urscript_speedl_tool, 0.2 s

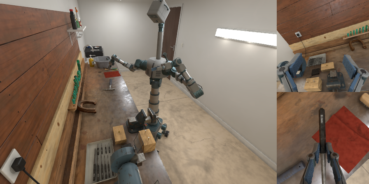R -452 715 1941, -46 87 20, 39 -1 92, 16. L 127 361 960, -91 15 -38, -30 37 88, 96. Base. Camera 871, 1 51 86, 100 -1 0

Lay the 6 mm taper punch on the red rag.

speedl(in_tool([0.000, -0.002, -0.002, 0.00, 0.00, 0.00]), a=5) # right
rq_move(255) # right
speedl(in_tool([0.000, 0.000, 0.000, 0.00, 0.00, 0.00]), a=5) # left
rq_move(0) # left
set_base([-0.138, -0.133, -0.04])
